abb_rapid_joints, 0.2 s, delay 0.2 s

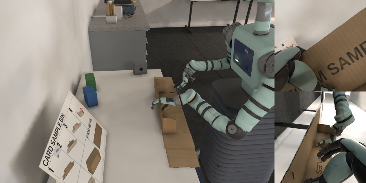R joints -19 27 2 123 99 -51 -103, 360 -235 777, 78 13 -61, 5 96 27, 51, tips 13 8 104, 18 71 106, 4 71 105. L joints 35 15 -55 96 -13 -74 104, 518 -25 776, 52 -20 -83, -85 -6 -52, 42, tips 12 -12 105, 18 -66 106, 3 -66 105. Torso joints 213. Base. Camera 695 954 1511, -6 -84 -53, -100 7 -1
T_ROB_R: MoveAbsJ [-19.5,27.3,2.3,123.2,98.8,-50.9,-103.3], vmax, fine, tool0;
T_ROB_R: g_MoveTo 50.7;
T_ROB_R: Set_thumb [12.9,7.8,104.2];
T_ROB_R: Set_index [17.9,71.4,105.6];
T_ROB_R: Set_middle [3.5,70.9,105.0];
T_ROB_L: MoveAbsJ [34.8,14.5,-55.1,96.0,-13.2,-74.4,104.1], vmax, fine, tool0;
T_ROB_L: g_MoveTo 42.2;
T_ROB_L: Set_thumb [12.4,-11.5,105.1];
T_ROB_L: Set_index [18.2,-66.5,106.0];
T_ROB_L: Set_middle [3.1,-66.1,105.4];
Set_torso [212.5];
Set_base [0.0,0.0,0.0];

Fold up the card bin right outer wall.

T_ROB_R: MoveAbsJ [-24.7,26.0,15.4,108.0,137.4,-65.8,-127.2], vmax, fine, tool0;
T_ROB_R: g_MoveTo 50.9;
T_ROB_R: Set_index [17.8,71.2,105.7];
T_ROB_R: Set_middle [3.6,70.6,105.1];
T_ROB_L: MoveAbsJ [34.8,14.5,-55.4,94.7,-14.3,-73.6,105.0], vmax, fine, tool0;
T_ROB_L: g_MoveTo 39.0;
T_ROB_L: Set_thumb [12.4,-14.4,104.2];
T_ROB_L: Set_index [18.3,-65.6,105.0];
T_ROB_L: Set_middle [4.1,-67.1,105.4];
Set_base [0.1,0.0,0.0];
